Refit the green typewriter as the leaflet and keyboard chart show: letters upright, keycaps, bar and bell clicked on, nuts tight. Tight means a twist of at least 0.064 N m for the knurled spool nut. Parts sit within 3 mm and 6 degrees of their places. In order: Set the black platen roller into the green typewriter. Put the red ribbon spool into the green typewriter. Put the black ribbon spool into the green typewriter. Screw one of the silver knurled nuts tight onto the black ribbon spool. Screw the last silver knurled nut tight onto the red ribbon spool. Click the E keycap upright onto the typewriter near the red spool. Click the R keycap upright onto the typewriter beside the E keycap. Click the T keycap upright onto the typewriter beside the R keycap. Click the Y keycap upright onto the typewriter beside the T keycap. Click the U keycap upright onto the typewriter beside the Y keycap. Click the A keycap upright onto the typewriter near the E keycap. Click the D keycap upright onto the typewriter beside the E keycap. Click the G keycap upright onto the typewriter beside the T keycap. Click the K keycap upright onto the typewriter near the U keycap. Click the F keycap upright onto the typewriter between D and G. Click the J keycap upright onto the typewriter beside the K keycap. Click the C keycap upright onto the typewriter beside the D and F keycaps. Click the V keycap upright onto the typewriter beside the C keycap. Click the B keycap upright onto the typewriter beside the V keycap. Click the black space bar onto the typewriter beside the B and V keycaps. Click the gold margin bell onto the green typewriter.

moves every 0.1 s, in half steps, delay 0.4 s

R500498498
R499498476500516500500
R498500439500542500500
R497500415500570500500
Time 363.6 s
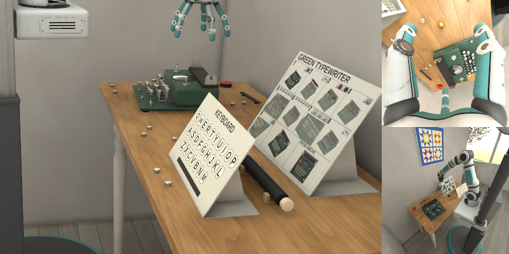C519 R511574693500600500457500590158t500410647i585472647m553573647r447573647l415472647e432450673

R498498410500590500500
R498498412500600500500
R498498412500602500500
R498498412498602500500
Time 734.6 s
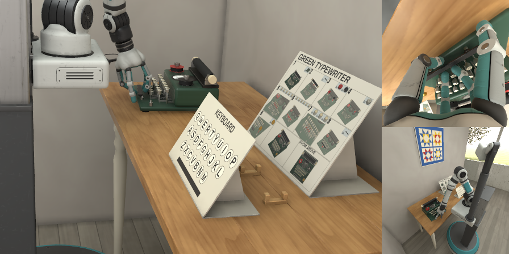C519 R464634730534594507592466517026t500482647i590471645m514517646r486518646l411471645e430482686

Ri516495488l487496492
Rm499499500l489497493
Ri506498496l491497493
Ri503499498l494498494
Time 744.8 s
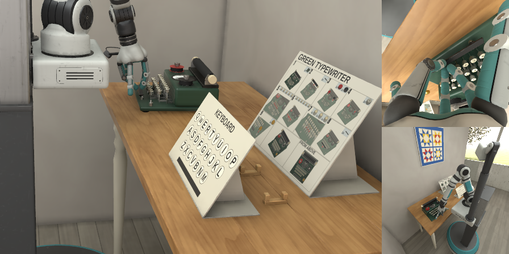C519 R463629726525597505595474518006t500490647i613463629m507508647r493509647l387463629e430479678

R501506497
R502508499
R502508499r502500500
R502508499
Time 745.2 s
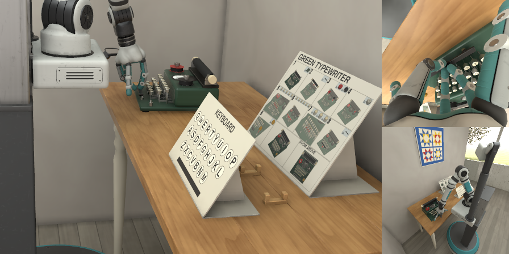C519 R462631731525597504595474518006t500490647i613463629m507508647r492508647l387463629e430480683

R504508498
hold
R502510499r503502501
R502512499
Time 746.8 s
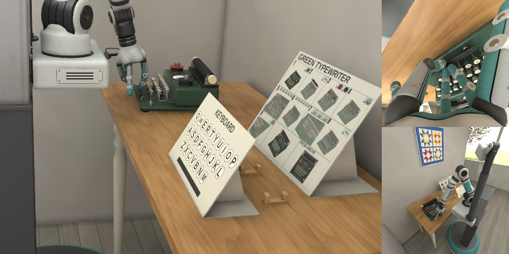C519 R463631729525597505595474518007t500490647i613463629m508510648r495510648l387463629e431480682

R500498496
R503498481
R507496465
R508496457
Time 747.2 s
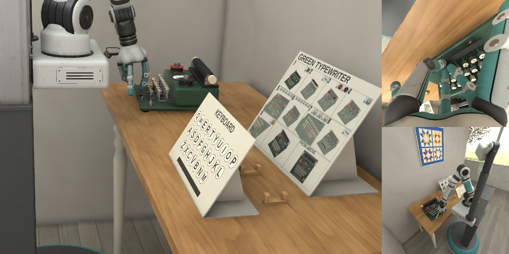C519 R463630726525597505595474518007t500490647i613463629m508509647r493510648l387463629e430479678

R506498467
hold
R501498497
hold
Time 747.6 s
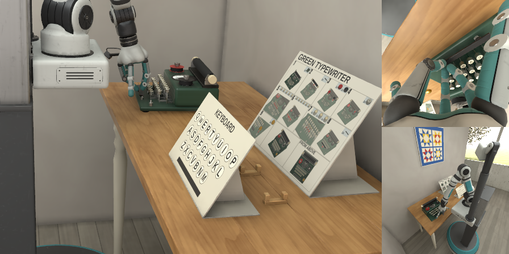C519 R464629721525597505595474518006t500490647i613463629m507508647r493509647l387463629e430478676

hold
R495502509
R490504517
R488504514
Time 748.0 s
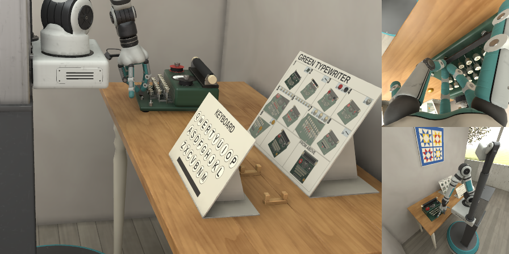C519 R465629718525597505595474518006t500490647i613463629m507508647r493509647l387463629e430477674

R493504505
hold
hold
hold
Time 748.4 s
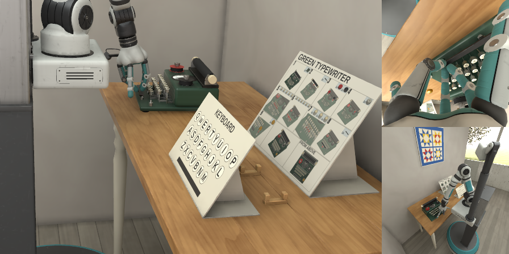C519 R464630721525597505595474518006t500490647i613463629m507508647r493509647l387463629e430478676

R499502498
R499504498
R499504498
R499504498
R501504497
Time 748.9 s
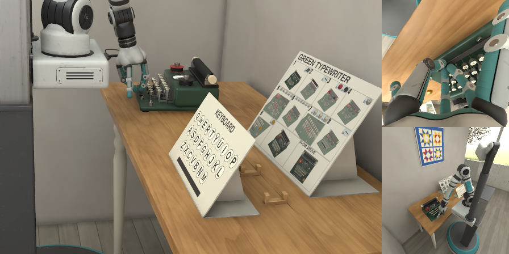C519 R463630721525597505595474518006t500490647i613463629m507508647r493509647l387463629e430478677

R502504499
R504504498
R504504498m498501499r502500500
R504504498500500500500
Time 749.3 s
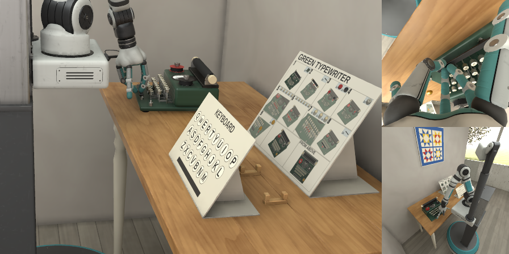C519 R463631721525597505595474518005t500490647i613463629m507508647r493508647l387463629e431478677

R504504498m498501500
hold
R502504499r501502502
R502500499
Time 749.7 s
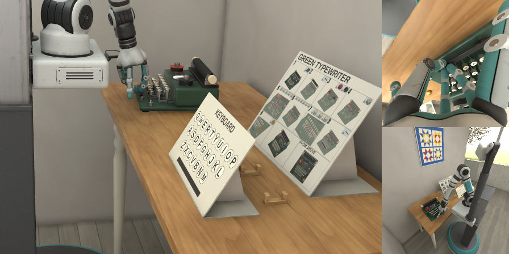C519 R464631721525597505595474518004t500490647i613463629m507507646r494507646l387463629e431478678

R501494497r502503502
R503490492r502504502
R503490488r501502501
R502492490r500500499
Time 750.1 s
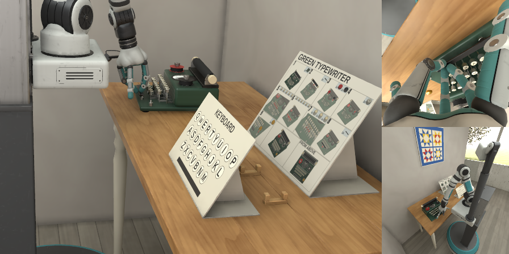C519 R464631721526597505595474518003t500490647i613463629m507507647r494506646l387463629e431479678

Rr500500499
hold
Rr501500499
R497500499
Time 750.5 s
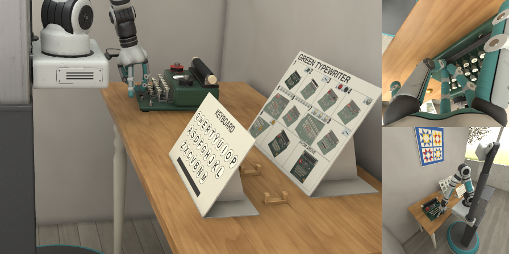C519 R464629720525597505595474518005t500490647i613463629m507508647r494509648l387463629e430478675

R486500504
R475502508
R472506510
R474512511
R484516509
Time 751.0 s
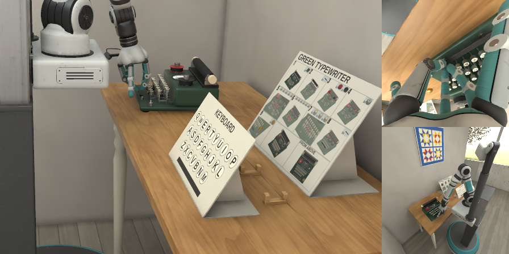C519 R464629720525597505595474518006t500490647i613463629m507508647r493509647l387463629e430477675

R495514504
R500510500
R502506499
hold
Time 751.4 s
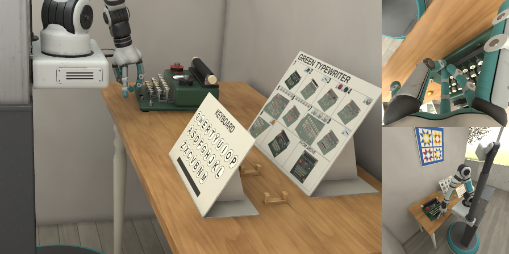C519 R459631722526597505595474518006t500490647i613463629m507508647r493509647l387463629e429478678

hold
hold
R502498499
R504498498
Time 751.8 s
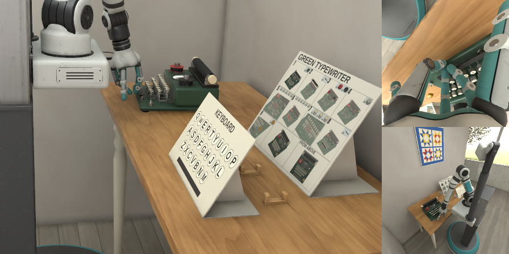C519 R458633723525597505595474518006t500490647i613463629m507508647r493509647l387463629e429480681

R504498498
R504498498
hold
R502500499
hold
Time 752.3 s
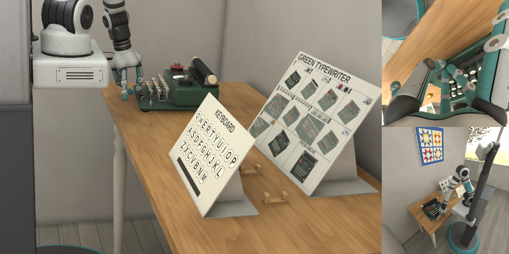C519 R459633723525597505595474518006t500490647i613463629m507508647r493509647l387463629e430480681

hold
hold
R497496497
R495494498
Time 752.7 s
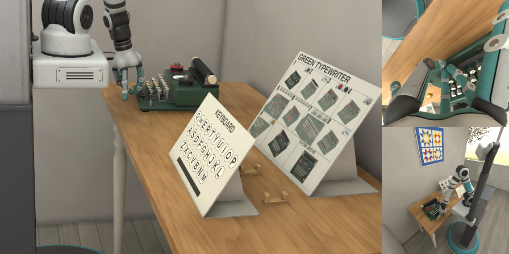C519 R460634723525597505595474518006t500490647i613463629m507508647r493509647l387463629e430480681

R496488500
R499484503
R509482505
R518486507
R522490506
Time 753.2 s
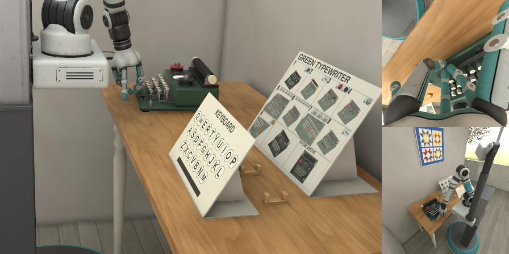C519 R459633723525597505595474518006t500490647i613463629m507508647r493509647l387463629e430479681

R519496505
R512498503
hold
hold
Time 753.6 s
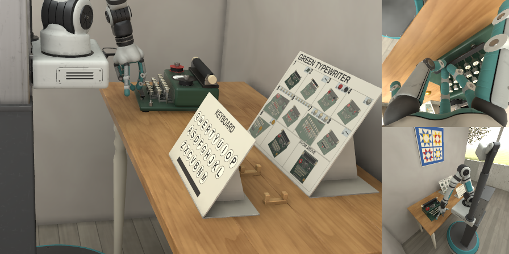C519 R461630725525597505595474518006t500490647i613463629m507508647r493509647l387463629e429478678

hold
R496500510
R492502523
R493506525
R496508517
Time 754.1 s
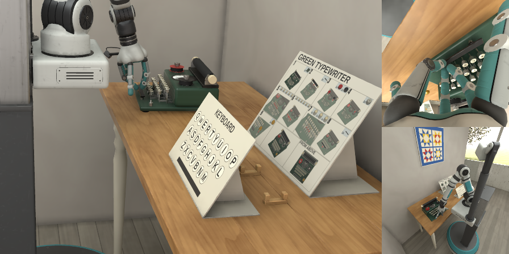C519 R464630726525597505595474518006t500490647i613463629m507508647r493509647l387463629e430479678

R499508507
R501506502
R499508498
R499508498
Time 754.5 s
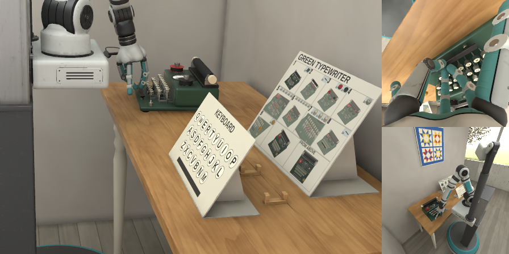C519 R462630730525597505595474518006t500490647i613463629m507508647r493509647l387463629e430480681

R498510496
R498514496
R498514496r502500500
Rr503499500
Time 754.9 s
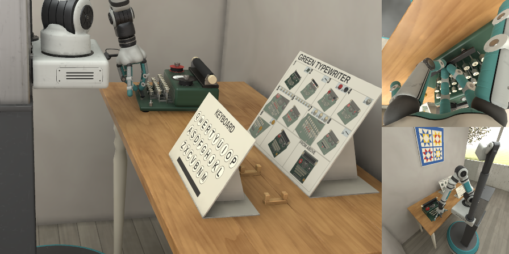C519 R462632731526597505595474518005t500490647i613463629m507508647r493508647l387463629e431481684

R500504496
R501494493r504499500
R503486477
R507482460r502499499
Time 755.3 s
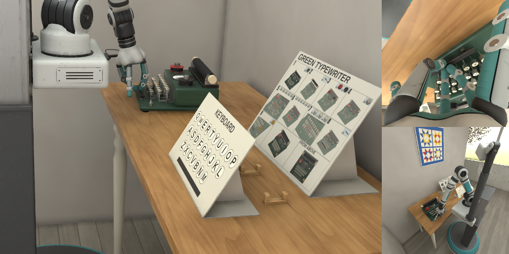C519 R462632731526596505595473518005t500490647i613463629m506508646r492509647l387463629e431481684

R506486467r501500499
hold
hold
hold
